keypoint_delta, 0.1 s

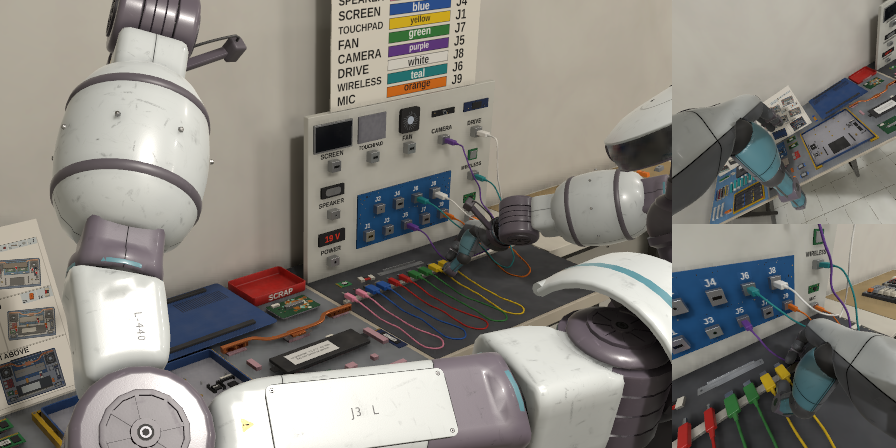R 258 878 1925, -56 82 12, 20 -1 98, 19, tips 24 30 133, 25 86 136, 9 54 93. L -242 405 1097, 0 100 0, 63 0 -78, 119, tips 21 14 152, 30 -130 154, 6 -130 154. Base. Camera 887, 1 38 93, 100 -1 0

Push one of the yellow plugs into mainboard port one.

R507503505499500496500500505t500500500i500500500m500500500 L500500500 B500500500
